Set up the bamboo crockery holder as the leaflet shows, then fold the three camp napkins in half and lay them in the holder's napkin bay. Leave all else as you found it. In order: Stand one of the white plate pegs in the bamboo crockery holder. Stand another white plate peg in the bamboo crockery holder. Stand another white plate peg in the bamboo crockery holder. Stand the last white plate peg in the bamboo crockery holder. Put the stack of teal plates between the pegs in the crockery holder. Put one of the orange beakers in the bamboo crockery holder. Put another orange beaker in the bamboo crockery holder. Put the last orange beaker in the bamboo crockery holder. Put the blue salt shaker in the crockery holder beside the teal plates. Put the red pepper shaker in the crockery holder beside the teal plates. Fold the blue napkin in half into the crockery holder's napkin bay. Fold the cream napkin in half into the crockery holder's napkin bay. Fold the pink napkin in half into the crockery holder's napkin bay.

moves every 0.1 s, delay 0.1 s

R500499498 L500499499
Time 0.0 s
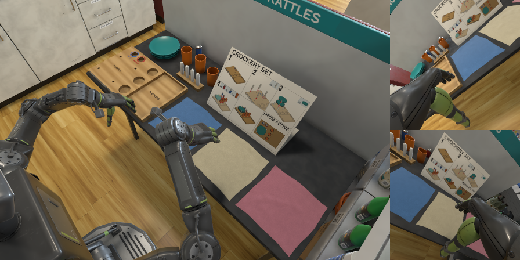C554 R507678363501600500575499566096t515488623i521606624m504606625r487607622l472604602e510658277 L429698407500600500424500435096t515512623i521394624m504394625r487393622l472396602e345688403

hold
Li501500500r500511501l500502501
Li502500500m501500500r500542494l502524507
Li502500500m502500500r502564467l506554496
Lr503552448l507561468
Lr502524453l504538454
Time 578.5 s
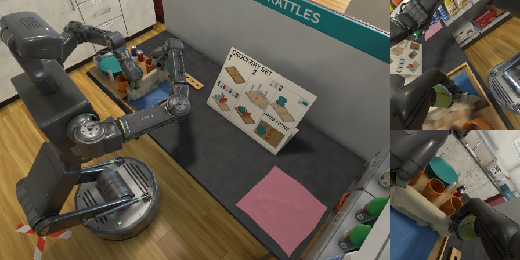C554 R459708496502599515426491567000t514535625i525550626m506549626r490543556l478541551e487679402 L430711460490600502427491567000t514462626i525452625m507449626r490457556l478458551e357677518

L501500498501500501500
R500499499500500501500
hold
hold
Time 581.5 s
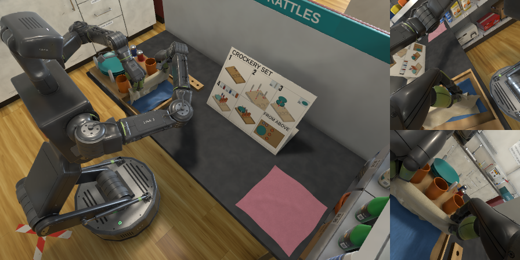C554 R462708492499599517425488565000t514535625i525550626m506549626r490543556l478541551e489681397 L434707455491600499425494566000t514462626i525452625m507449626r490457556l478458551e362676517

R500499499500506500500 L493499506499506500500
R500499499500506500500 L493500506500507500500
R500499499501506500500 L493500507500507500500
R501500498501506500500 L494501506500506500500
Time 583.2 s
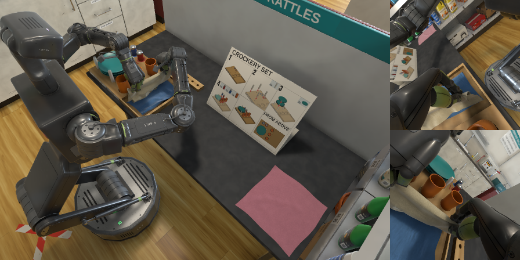C554 R464710491500598518434486574000t514535625i525550626m506549626r490543556l478541551e491683393 L431712459490599504434490575000t514462626i525452625m507449626r490457556l478458551e361678517

R502503496 L502503497502501501500
R504504495502501501500 L502504496503500502500
R505506494502501502500 L503506495504501502500
R505507494503501502500 L504507494504501502500
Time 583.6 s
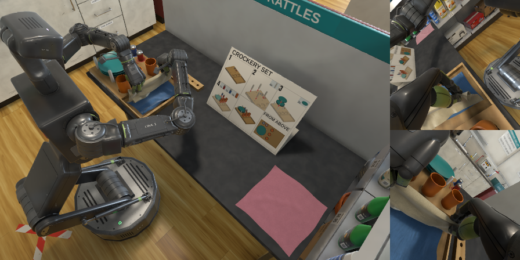C554 R465712490499598520436484575000t514535625i525550626m506549626r490543556l478541551e492685390 L432714458488599508435486575000t514462626i525452625m507449626r490457556l478458551e364678516

R505508493503501503500e503507489 L505507494504501503500
R505508493503501503500 L505507494504501503500
R505508493504500503500 L504507494504501503500
R505507493505500503500 L504507494505500503500
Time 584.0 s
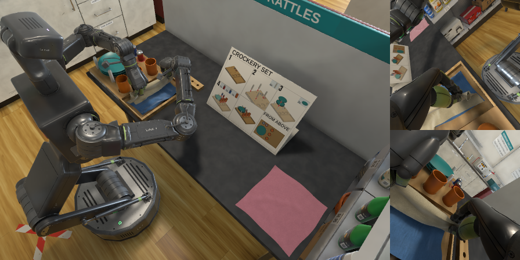C554 R468715487495597525437478575000t514535625i525550626m506549626r490543556l478541551e493689385 L434717456484598513437479575000t514462626i525452625m507449626r490457556l478458551e371679515

R505508493504501503500 L505507494505500503500
R506508493504501503500 L505507494505501503500
R505508493504501504500 L505506494505501504500
R505508492505501504500 L504506494505501504500
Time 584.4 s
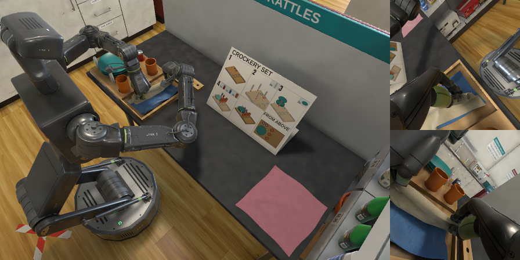C554 R470719485491595531439470574000t514536625i525550626m506549626r490543556l478541551e493694379 L436721454479596520439471574000t514462626i525452625m507449626r490457556l478458551e378678512

R505507493505501503500 L505506494505501504500
R505507493504500503500 L505506494505501504500
R504506494504500503500 L504505494504501503500
R504505495503501503500 L503505495504500502500
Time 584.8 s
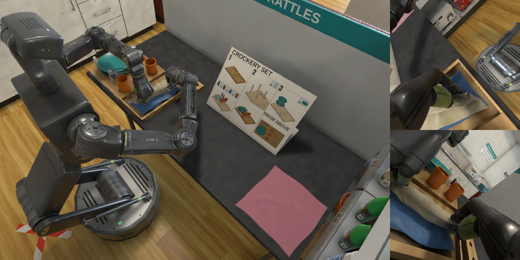C554 R473722482486592537442462572000t514536625i525550626m506549626r490543556l478541551e492699374 L438723452473592527442462572000t514462626i525452625m507449626r490457556l478458551e385678509

R503503496503501502500 L502504497503500502500
R501502497502500501500 L501502498e506496497
R500501498501500501500
hold
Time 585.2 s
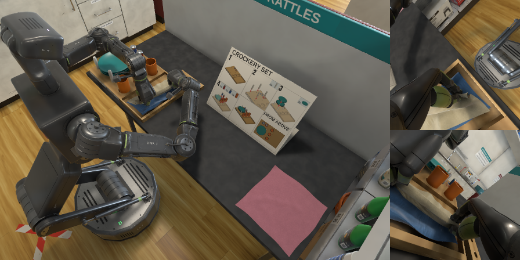C554 R474724481484590540443458571000t514536625i525550626m506549626r490543556l478541551e492701372 L439725451471591531444458571000t514462626i525451625m507449626r490457556l478458551e388677508

R499499500 L499499500501500500500
hold
L499499499500500500500
hold
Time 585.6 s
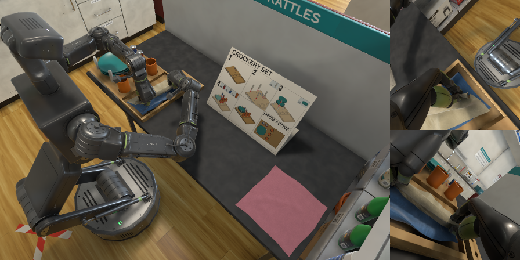C554 R474724481483590540444458571000t514536625i525550626m506549626r490543556l478541551e492701372 L439725451471590531444458571000t514462626i525451625m507449626r490457556l478458551e388677508

hold
R498499500 L499499500
R498499501 L499499501
hold
hold
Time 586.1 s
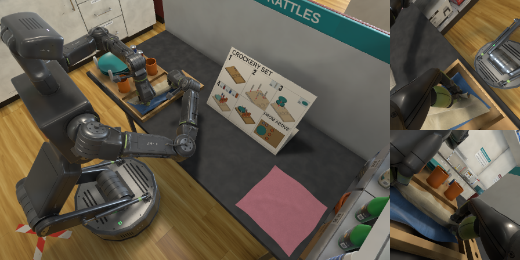C554 R474724481483590540444458571000t514536625i525550626m506549626r490543556l478541551e491701373 L439725451471591531444458571000t514462626i525451625m507449626r490457556l478458551e388677508

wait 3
Rt502514496m499494497 Lt502485495i498506498m499505497
Rt501503499i500504501m500505500r500499502l500499501 Lt501497498i500495501m500495499r500501502l500501501
Rt501485500i502523502m501522501r500498506l501498505 Lt501517500i502478503m500481501r500501504l501503503
Rt501473499i501531501m500531499r500499506l501497506 Lt501530499i500463501m500469500r500502508l501502508
Ri499529499r500499504l501499507 Lt501530499i500467499m500475500
Rt500484499i498517498m499518498r500500502 Lt500518499i499481498m500483499l500500505
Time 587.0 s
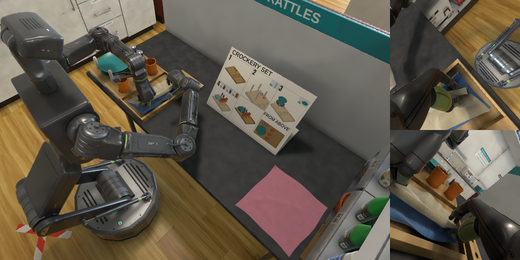C554 R474724481483590540444458571040t515519625i526574627m507573626r490541561l479539556e491701373 L439725451471591531444458571040t515481625i526427629m507425626r490459562l479461556e388677508

Rr500500502 Li499493497r500500502
Rm500505500r500500502 Li499498499r500500502
Rr500500502l500500501
Rr500500502 Lt500499500
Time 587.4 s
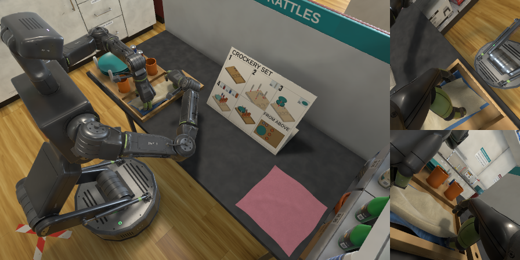C554 R474724481483590540444458571062t515509624i524585626m506585625r490541564l479539559e491701373 L439725451471591531444458571063t515493624i524415625m507415626r490460565l479461559e388677508

hold
Rr500499501
Rr500499501
R499498499
L499498499
R499497500
L499498500
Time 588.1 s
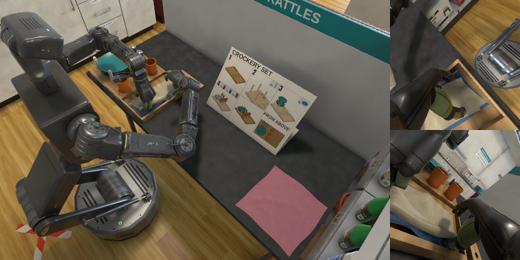C554 R474724481483590540444458571063t515508624i524586626m506586625r490540566l479539560e492701372 L439725451471591531444458571062t515492624i524415625m507415626r490460566l479461559e388677508

R499498500 L499498500
R499498499
R499497499 L499498499
L499497499
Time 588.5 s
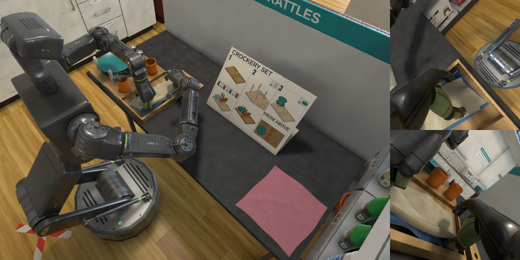C554 R473723481483590540444458571063t515508624i524586626m506586625r490540566l479539560e492701372 L439724451471591531444458571062t515492624i524415625m507415626r490460566l479461559e388676508

R499498500
R499498500 L499498500
R499498500
R499497500 L499498500
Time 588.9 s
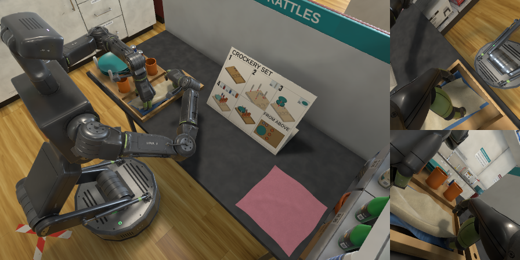C554 R473723481483590540444458571063t515508624i524586626m506586625r490540566l479539560e492701373 L439724451471591531444458571062t515492624i524415625m507415626r490460566l479461559e388676508

hold
L499498500
R499498499 L499498500
hold
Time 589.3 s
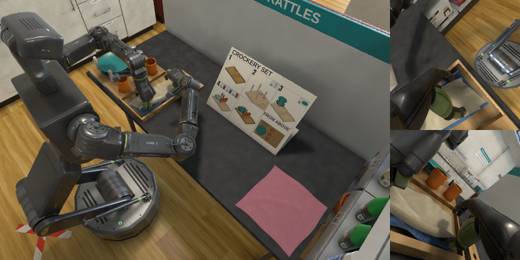C554 R473722481483590540444458571063t515508624i524586626m506586625r490540566l479539560e492701373 L439723451471591531444458571062t515492624i524415625m507415626r490460566l479461559e388676508

L499498499
R500498500
hold
hold
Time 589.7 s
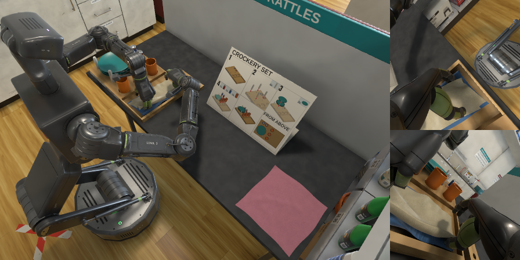C554 R474722481483590540444458571063t515508624i524586626m506586625r490540566l479539560e492700373 L439723451471591531444458571062t515492624i524415625m507415626r490460566l479461559e388676508

hold
R499496499 L499496500
R499492499 L499492500
R499490500 L500490500
R499490500 L500490500
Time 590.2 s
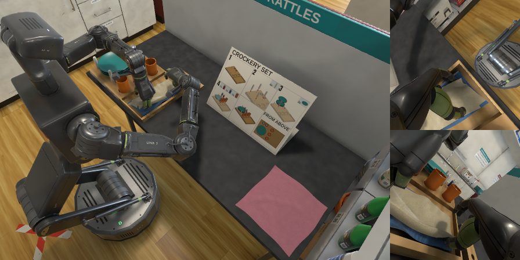C554 R474720481484590541444458571063t515508624i524586626m506586625r490540566l479539560e492700373 L439721451471591531444458571062t515492624i524415625m507415626r490460566l479461559e388674508

R499490500 L499490500
R499490499 L499490499
R499490499 L499491499
R499491500 L499491500
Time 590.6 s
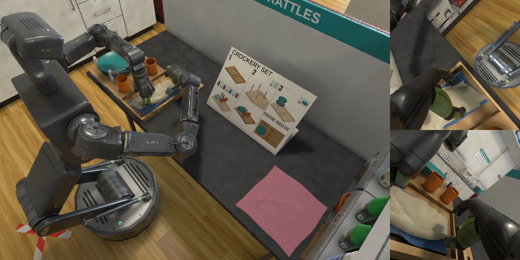C554 R474716481483590540444458571063t515508624i524586626m506586625r490540566l479539560e493698373 L439717451471591531444458571062t515492624i524415625m507415626r490460566l479461559e389673508

R499494500 L499494500
hold
hold
hold
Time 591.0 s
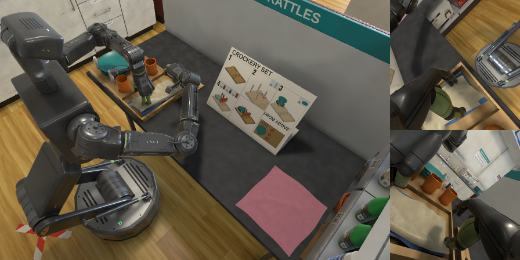C554 R474715481483590540444458571063t515508624i524586626m506586625r490540566l479539560e493697373 L439716451471591531444458571062t515492624i524415625m507415626r490460566l479461559e389672508

hold
L499500499
L499501499
L499503499
L499504499
L499505499
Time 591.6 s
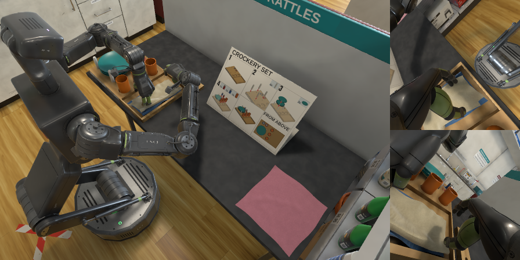C554 R474715481483590540444458571063t515508624i524586626m506586625r490540566l479539560e493697373 L439717451471591531444458571062t515492624i524415625m507415626r490460566l479461559e389673508

L499506499
L498507500
L498507500
L498507501
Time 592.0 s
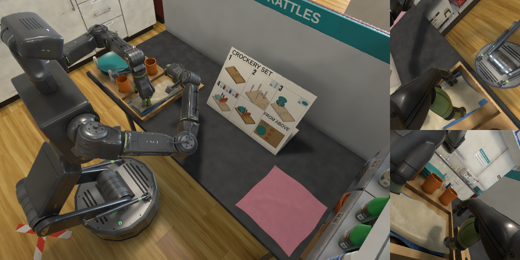C554 R474715481483590540444458571063t515508624i524586626m506586625r490540566l479539560e493697373 L439719451471590531444458571062t515492624i524415625m507415626r490460566l479461559e389674508

L498505503
L498503505
L497502506
L496501507
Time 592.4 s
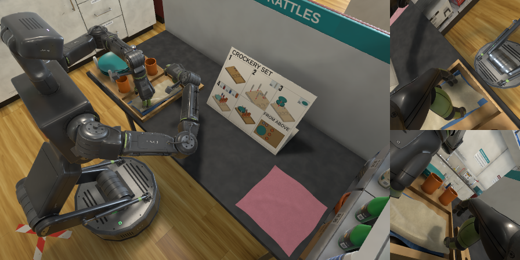C554 R474715481483590540444458571063t515508624i524586626m506586625r490540566l479539560e493697373 L438722452471591531444458571062t515492624i524415625m507415626r490460566l479461559e387676509

L496500507
L497500506
L498500504
L498499503
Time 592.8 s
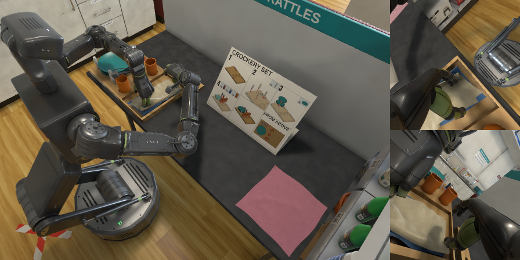C554 R473715481483590540444458571063t515508624i524586626m506586625r490540566l479539560e493697373 L437723455471591531444458571062t515492624i524415625m507415626r490460566l479461559e384676510

L498499502
hold
hold
L499499500
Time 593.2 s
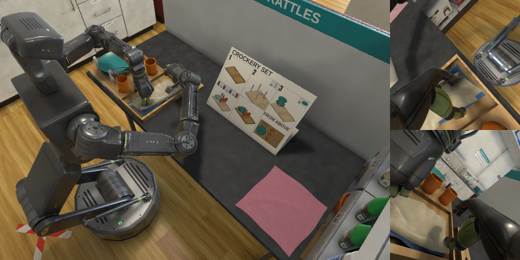C554 R474715481483590540444458571063t515508624i524586626m506586625r490540566l479539560e493697373 L436723456471591531444458571062t515492624i524415625m507415626r490460566l479461559e384676511

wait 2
L499500500
L499501500
L499502500
L499501500
L499500500
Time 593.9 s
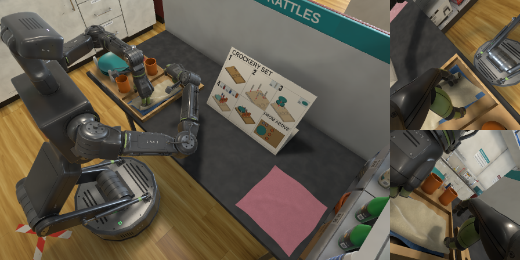C554 R474715481483590540444458571063t515508624i524586626m506586625r490540566l479539560e493697373 L436724456471591531444458571062t515492624i524415625m507415626r490460566l479461559e383676511

hold
hold
L499501500
L498502500
L498501501
